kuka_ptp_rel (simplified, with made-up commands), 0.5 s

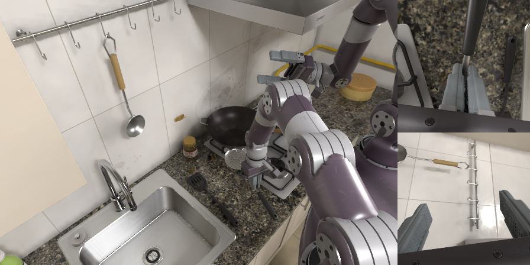R joints 39 10 32 128 -77 -98 77, 418 -200 565, 76 62 17, -35 18 92, 94. L joints -44 75 -2 86 6 26 10, 362 -114 135, -10 3 -99, 46 89 -2, 8. Torso joints 985. Camera 137 466 946, 48 -57 -67, -79 -62 -4

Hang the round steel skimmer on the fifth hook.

L: PTP_REL {A1 4.48, A2 -12.73, A3 0.92, A4 10.42, A5 -8.24, A6 -3.73, A7 -16.50}
L: GRIP(0.0)
